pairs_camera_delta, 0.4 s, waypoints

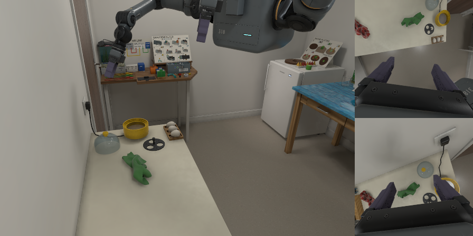R -341 -217 1223, -35 93 11, -12 -16 98, 94. L 82 -290 832, -15 79 60, 9 -59 80, 94. Base. Camera 760, -1 -89 -45

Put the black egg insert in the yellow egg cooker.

R: position x=+69 y=+143 z=+57 rotation rx=+4.8 ry=-3.8 rz=+2.4 | L: position x=+0 y=+0 z=+0 | base forward=+0 left=+0 turn_left=+0.0
